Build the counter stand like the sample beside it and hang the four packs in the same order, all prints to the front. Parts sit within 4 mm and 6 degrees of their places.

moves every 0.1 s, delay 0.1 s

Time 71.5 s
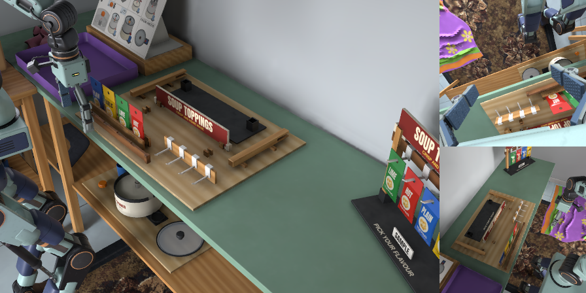C537 R408701547501600500444500583138e330599574

hold
R500498500
R500492500e500492500
R500484500e501483500
R500478500e500478500
R500474500e498478499
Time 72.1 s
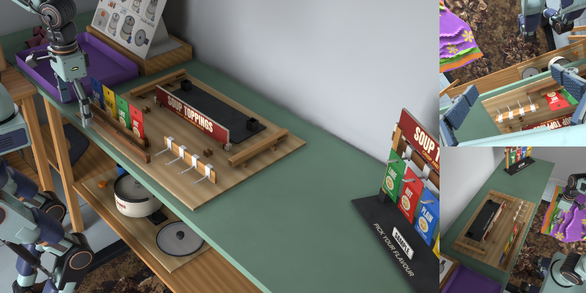C537 R408696548501600500444500583138e330595574

R500475500e499479499
R500477500e500479500
R500479500e500479500
R500481500e501480500
R500481500e501480501
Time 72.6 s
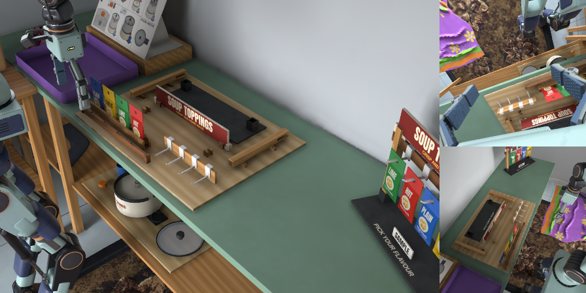C537 R408683547501600500444500583138e329583574

R500480500e500480500
R500481500e500480500
R500486500e503480501
R500493500e504486502
hold
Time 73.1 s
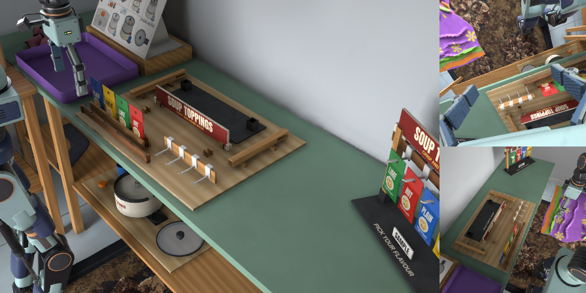C537 R408674547501600500444500583138e330572574

hold
hold
hold
hold
B501498501
B502494502
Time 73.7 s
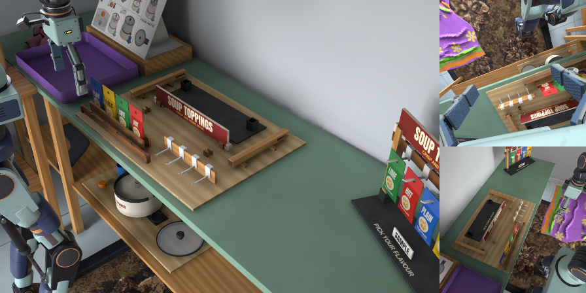C537 R408674547501600500444500583138e330571574

B504488504
B506483505
B508478507
B509474509
B510471510
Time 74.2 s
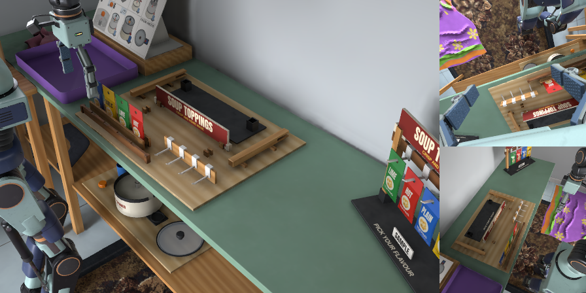C537 R414674544501600500442501582138e336571570

B512467511
B513465512
B513464512
B512465512
B512465511
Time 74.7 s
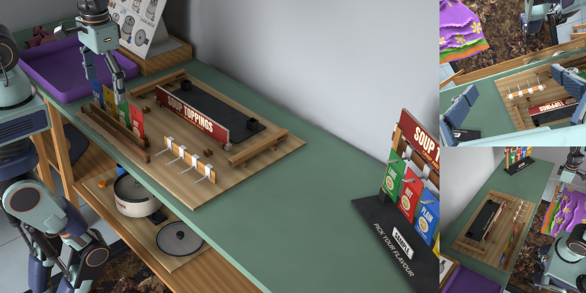C537 R433674536500600500439500579138e352571559

B512467511
B511470510
B510473509
B508477508
B506482506
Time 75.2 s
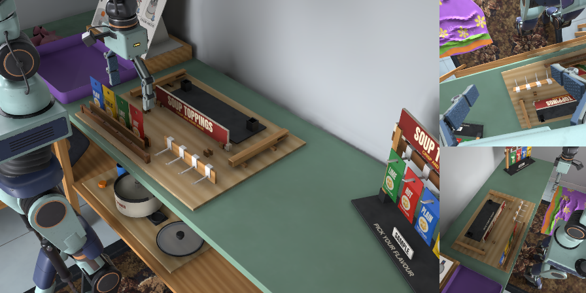C537 R450674530500600500436500576138e369571549

B505487505
B503492503
hold
hold
hold
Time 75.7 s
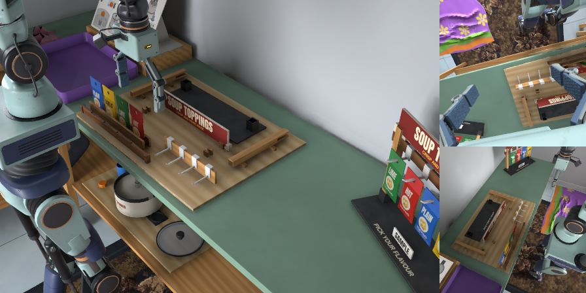C537 R454674528500600500435500576138e374571546

hold
R500501502500499500460
R500504512500493501460
R500508524501486502460
R500513540501478504460
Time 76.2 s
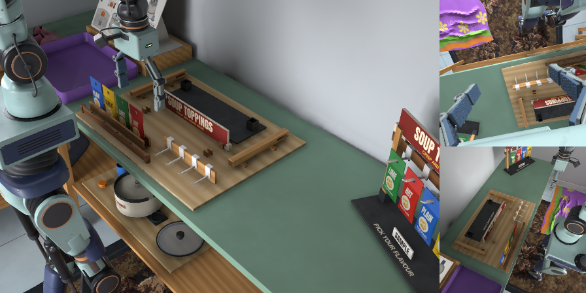C537 R454675532500600500429500571128e374571546

R499517552501471505460
R499519558502467506460
R498520561503465506460
R498521562503466505471
R497522561503466505500
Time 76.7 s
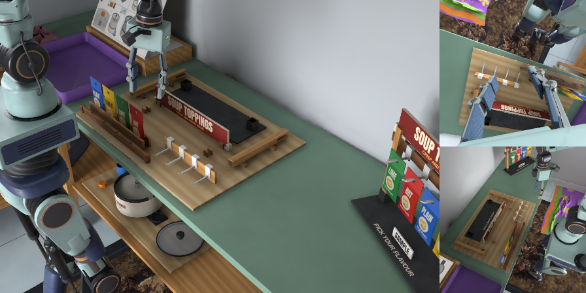C537 R454684558490600500404491526064e384571554

R497523561504466505500
R498523561504467505500
R497523560504467505500
R497523560504467505500
R497524560505467505500
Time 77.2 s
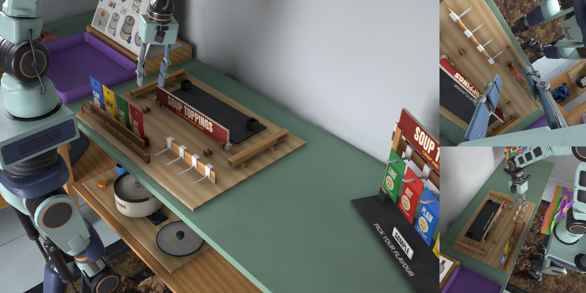C537 R452698595481598494412480457050e398575573

R497525560505468504500
R496525559505468504500
R495525559505469504500
R496526559506469504500e516527536
R496526559506469505500
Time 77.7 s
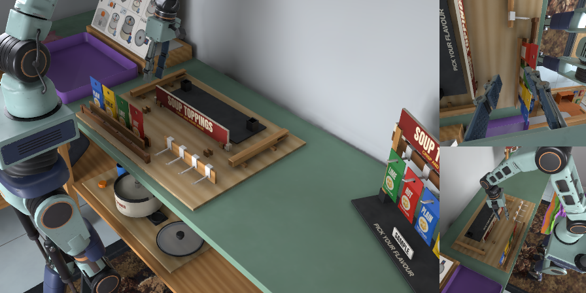C537 R450710625477597488450478416050e411587593

R494527560506469505500
R494527559506470504500
R495527558506471504500
R494528558507471504500
R494530558507470504500
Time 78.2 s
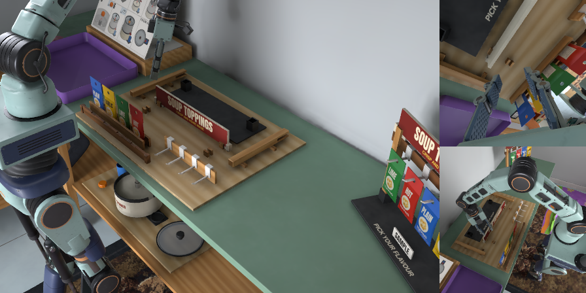C537 R446727660476596483513485402050e419607613

R494529557507471504500e504552531
R494528555506473504500e500557530
R494526550506475504500
R497519537505482503500
R498512525504488501500
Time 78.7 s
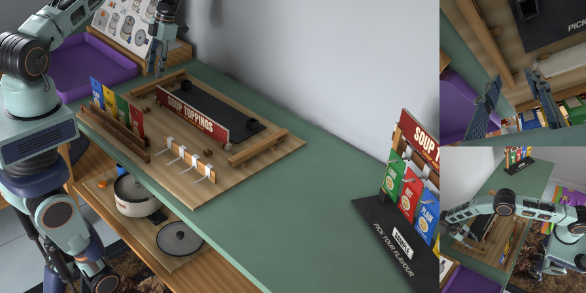C537 R442741687477595480558497419050e421637629

R501506513503494500500
hold
hold
hold
R499507500500501500486
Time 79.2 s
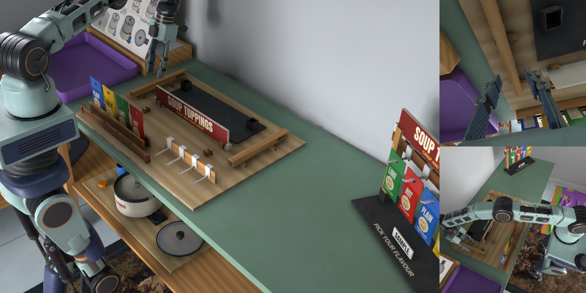C537 R441744693478596481567500426050e421648632

R499516499
R499522499
R499524499500499499500
R498521499
R498514500500500500476
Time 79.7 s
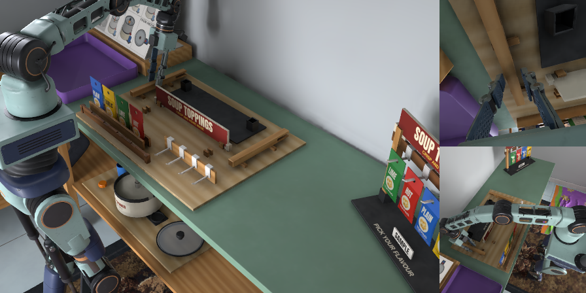C537 R440754693479596480567500426036e421653633

R499507500
hold
hold
R501499500501500499500
R502492500503500497500
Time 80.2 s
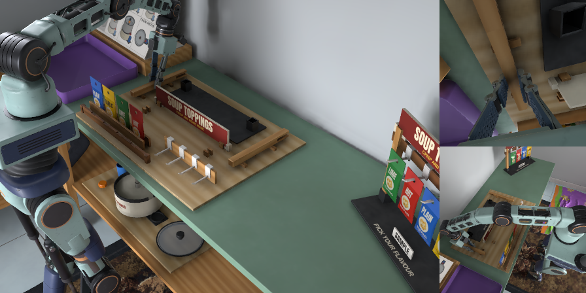C537 R440756693478596480567500426021e420656633

R503483499506500495500
R505476498511499493500
R507474497515499490500
R508470496518499488500
R509467495521498486500e492433466
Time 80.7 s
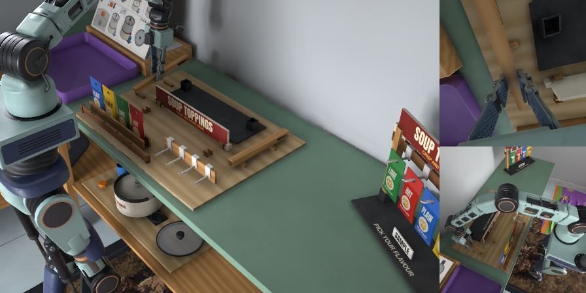C537 R443746692492600500568505427021e420630628

R509465495522498485500e493441463
R510466495522499484500e488451466
R511470496522499483500e475462478
R513476495521500481500e458473496
R515481496519502481500e445488514
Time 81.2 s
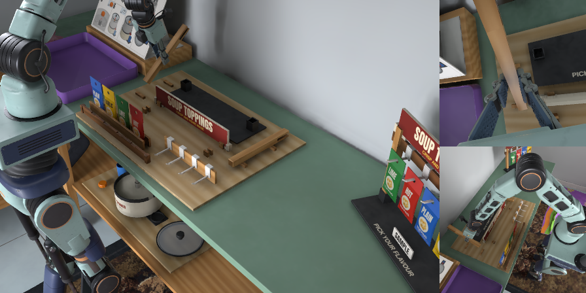C537 R449728690522588541573514433021e412600611

R519486497517503480500
R520490498517504480500
R524493498516506477500
R526498497515507476500e461546541
R525502497514507477500
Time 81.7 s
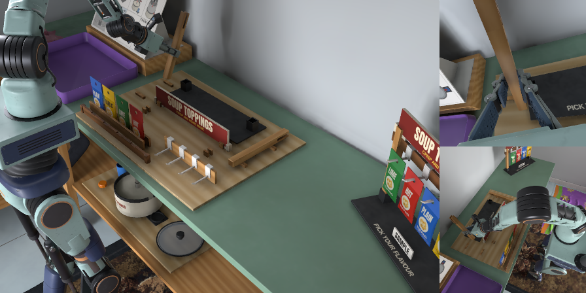C537 R459722688553557563573507432021e385604624

R522505497511507481500
R515504499507505486500
R508503499504503491500
R504502499
R501502499
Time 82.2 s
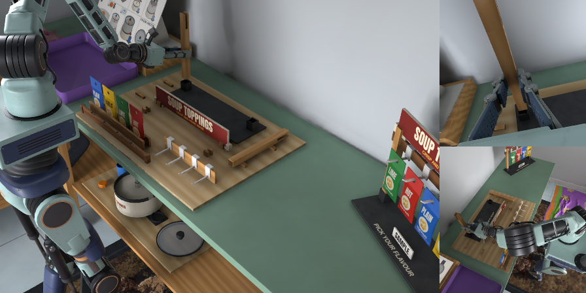C537 R468723687571530564567499426021e375626638

R500501500501500500500
hold
hold
R499504501
R498507503
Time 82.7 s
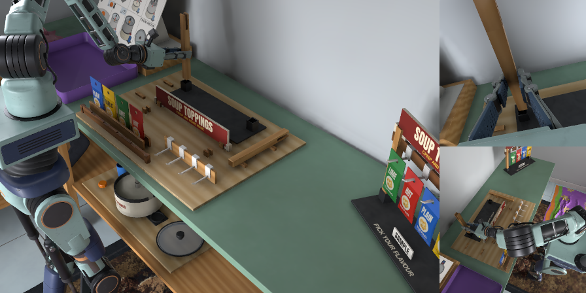C537 R468723687571529564567500426021e375627638

R498508503
R499508501
R499509500501500501500
R500510500
R500513500
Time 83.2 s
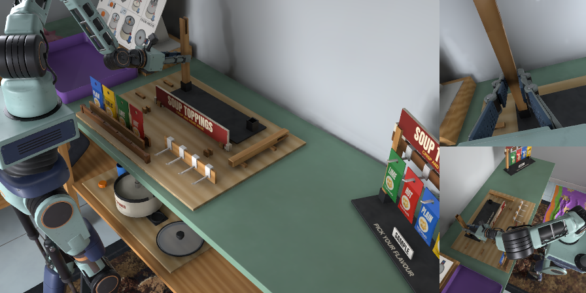C537 R467728688571529564567501426021e375631640

R500516500
R500516500e504514504
R500513500e504511503
R500508500e503505501
Re502501500
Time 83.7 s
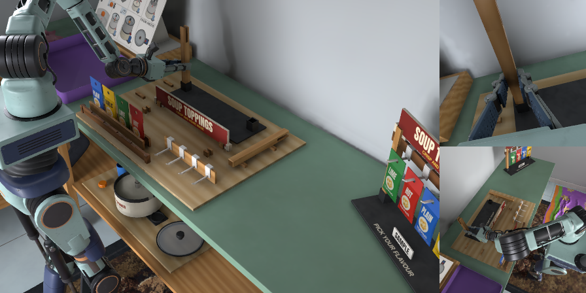C537 R467736688571529565567501426021e376638642

hold
hold
R500500500500500500500
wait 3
R500500500500500500523
hold
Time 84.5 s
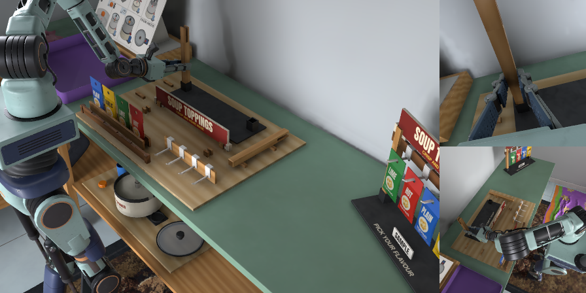C537 R467736688571529565567501426021e376638642

hold
hold
hold
R493500494
R484499485500500501500
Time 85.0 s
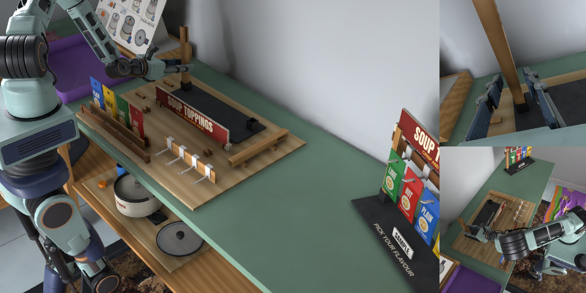C537 R467736687571529565567501426044e376638642

R474494474504502507500
R469490465509505515506
R477487465515509526500e522453482
R490485472522512537500
R502484480526514543500
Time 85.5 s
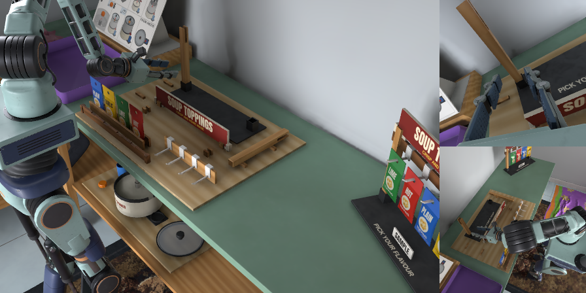C537 R454731672567538564555533423050e377625637

R507484486527514544500
R509484489527514544500
R511485489526514544500
R513484487526515545500
R513485485526516544500
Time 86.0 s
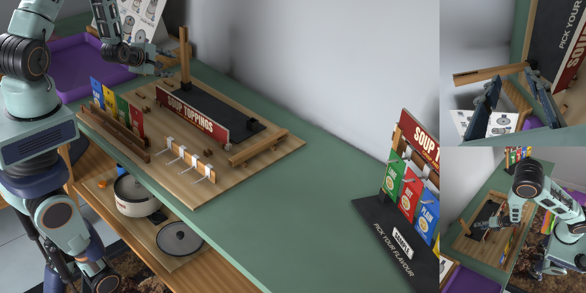C537 R459723664547552572484585449050e407601615

R517488479524520543500
R521492472520524542500
R526496464514529540500
R530501457508534539500
R534505452503537537500
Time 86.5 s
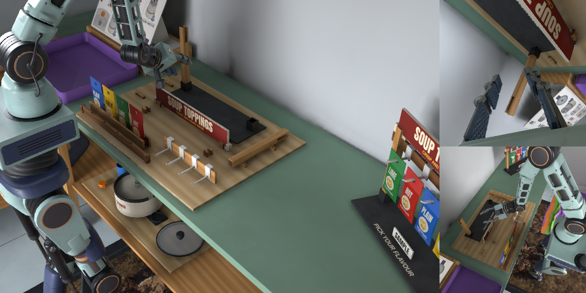C537 R468718651539555574419559499050e426594589

R536508450498537533500
R539507450496540532500
R542505454495543530500
R546502460494546528500
R546499467494546525500
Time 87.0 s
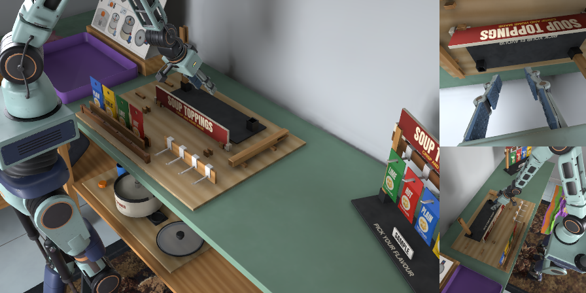C537 R492721622539584538429501571050e427587570

R547496474493547522500
R548493479493548520500
R546494484493549517500
R542497485493550514500
R537501486494551511500
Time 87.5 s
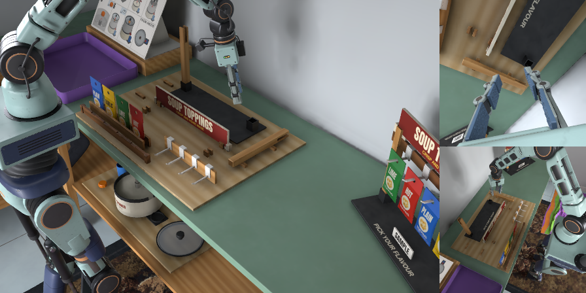C537 R517719610518598500514498599050e438598574

R531506486496551508500
R523512486497551504500
R517517486497552501500e521542508
R511522488497553499500e517537503
R507525487497552497500
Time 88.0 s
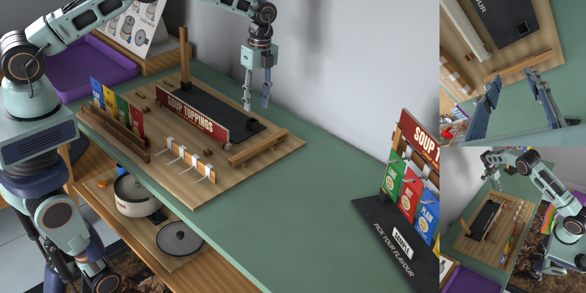C537 R530725603497599486590509542050e453624585

R505527488497551496500
R504527489498551495500
R503526489498549495500
R503523489497545496500
R503519492498535497500
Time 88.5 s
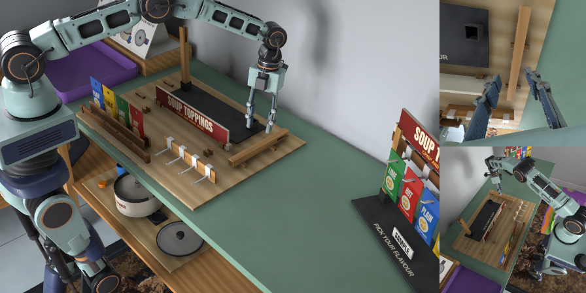C537 R532739596490599488586502449050e458638586

R502513495499523498500
R501506497500513499500
hold
hold
hold
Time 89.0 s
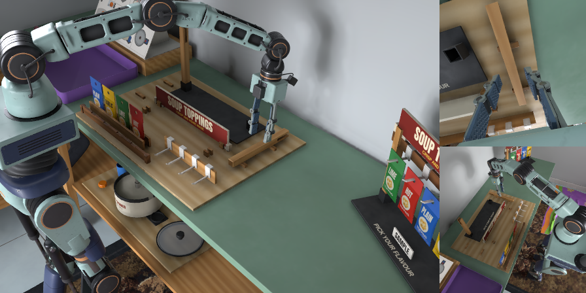C537 R533744594489599490567500425050e460644584

R500507500499500500486
R500515500
R500522500
R500523500
R499521500
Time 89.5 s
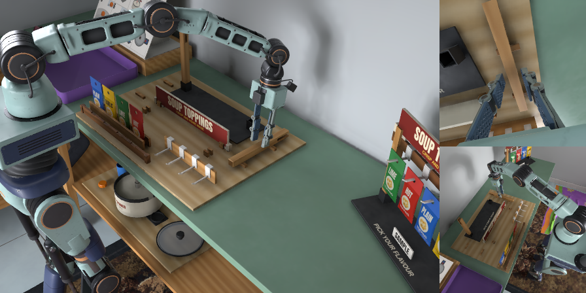C537 R533749594489599489567499425036e461649585

R500515501500499500476
hold
R500502500
hold
R500499500500500499500
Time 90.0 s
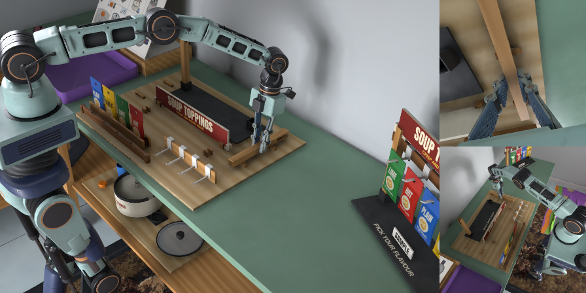C537 R533756594489599489567499426021e461654585

R501492502501499496500
R502484505502498492500
R503477510503496486500
R504475514504494480500
R504471517505493476500
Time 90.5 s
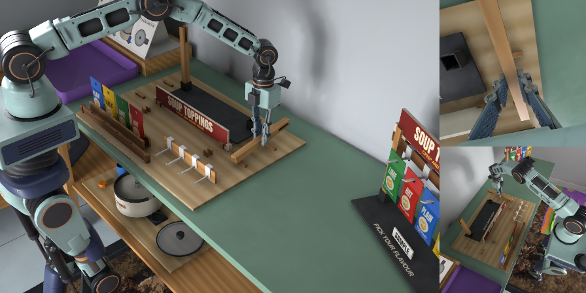C537 R534749598506600493570491429021e457638588

R504470517506493474500
R504470517506493474500
R504470518507493474500
R503471519509493474500
R501473517512493476500e499479468
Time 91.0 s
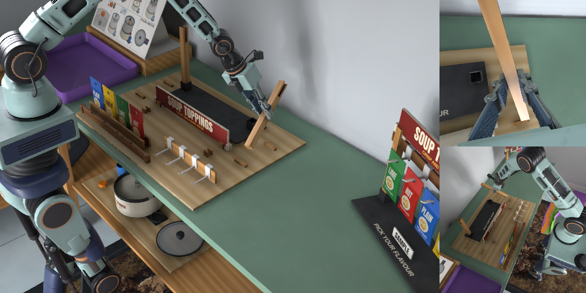C537 R537732608553584509567464435021e442610590

R499476516517494478500
R496479517521494482500
R493483516524494486500
R490488515527494490500
R488493513529494494500e526530441
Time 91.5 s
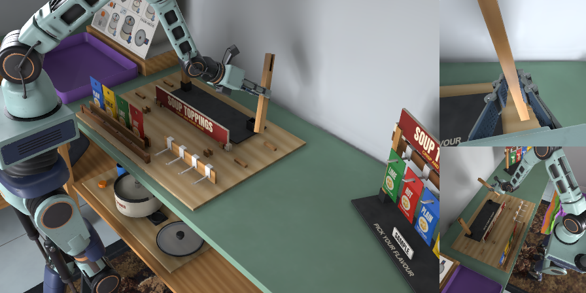C537 R534721616576552539561466429021e447605567

R487496511529494496500e526543431
R489495509527495496500e522551430
R491495507523495496500e516555439
R495499505516496497500e509545456
R498503502510498498500e505533474
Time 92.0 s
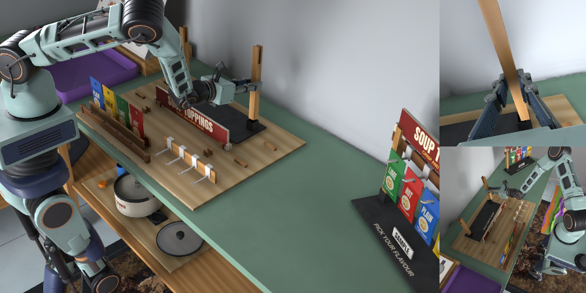C537 R527719621574522564566495425021e458627535

R499504501
hold
hold
hold
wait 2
R500503499
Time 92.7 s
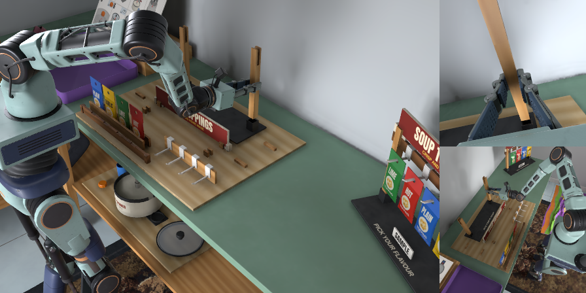C537 R527720622573517566567499426021e459635528

R500505499
R499507499
R499508499
R500508500
R500510500
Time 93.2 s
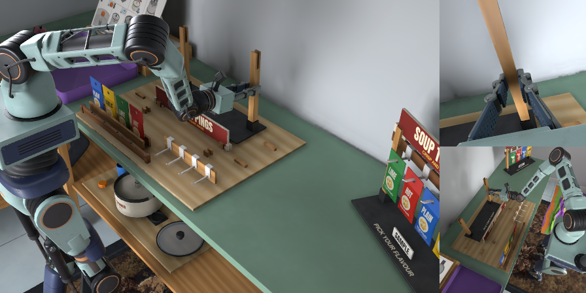C537 R527723621573517566567499426021e460638528

R500514500
R500516499
R500515500
R500513500
R500508500
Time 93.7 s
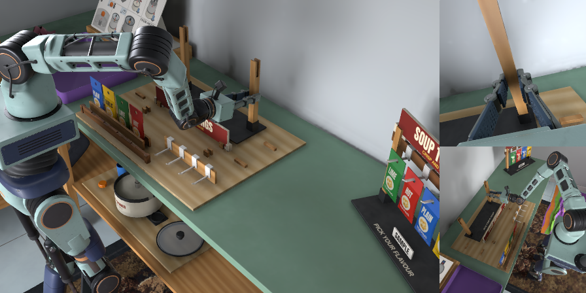C537 R527731621573517566567499426021e462644528

hold
R500502499500501501500
hold
hold
R499502500500500501523
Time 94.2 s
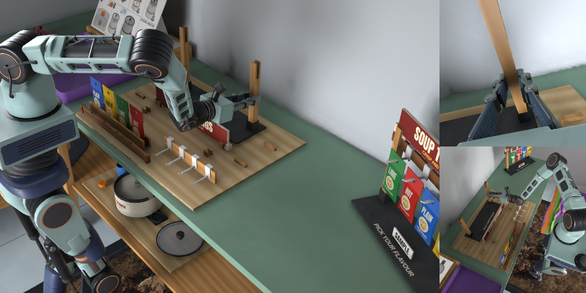C537 R527731621574517565566499425021e462646529

hold
hold
hold
R500500500
hold
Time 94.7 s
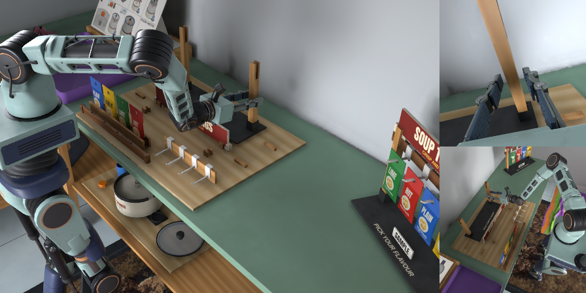C537 R526732621574517565566500425044e462646529

R499500499
R491498492
R481495483499499500500
R466491475495498502500
R455487473489497504478
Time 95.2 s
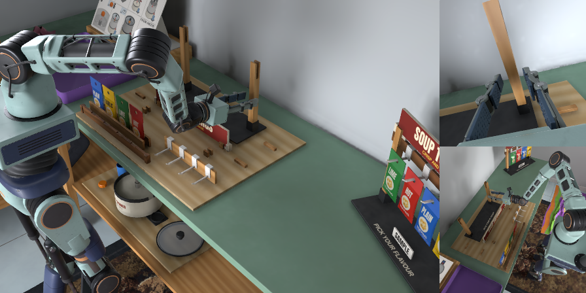C537 R521731616573519566567499426044e461644525

R450485481482494508500
R449485489475492511500
R449485494471491512500
R450486497471491513500
R453487498471492513500
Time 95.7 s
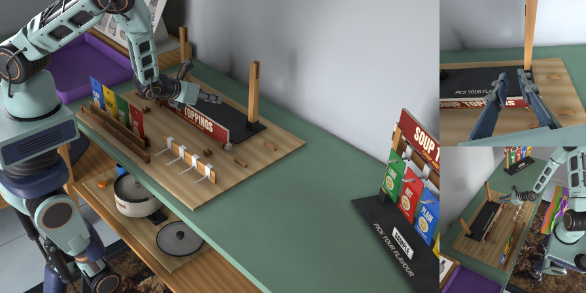C537 R496723608561552560576485436022e445607531

R461488499476493511500
R470490500481494509500
R475492499484495508500
R475492499484495507500
R474491500484495507500
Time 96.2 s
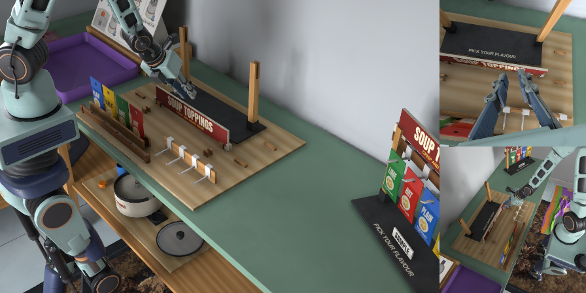C537 R475717607541584536587477456022e418581553

R471491502484493507500
R468490503484490507500e466491521
R465490502483489508500
R462490501482487507500
R450490506483479508500
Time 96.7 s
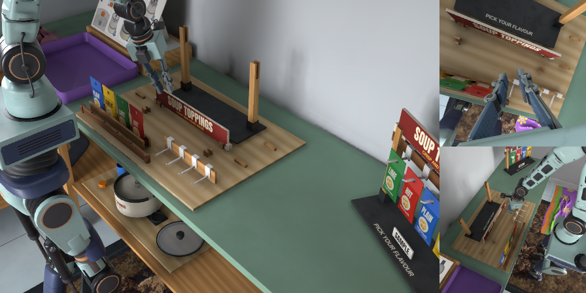C537 R457711608524596513595479478022e399574566

R440491510484471509500
R437493513489465508500
R438500516494463508500
R439513516497462509500
R447527516498466508500
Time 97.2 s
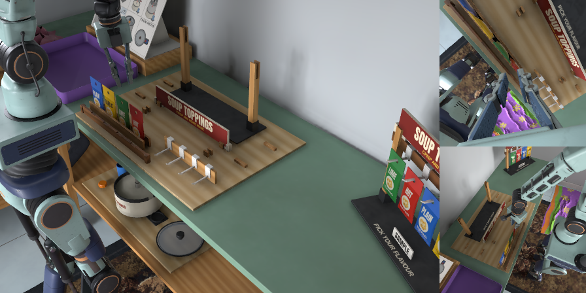C537 R424709615509600501591492540022e388572566

R463545512499476506500
R478557507500486504500
R490560504501494503500
R496554502501498501500
R499539501
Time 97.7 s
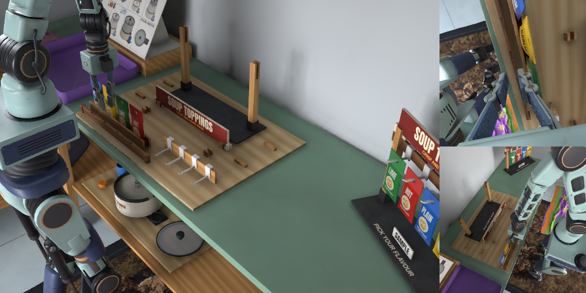C537 R410736619501600500574500567022e403581587

R499524500
R500510499
hold
R500500500
hold
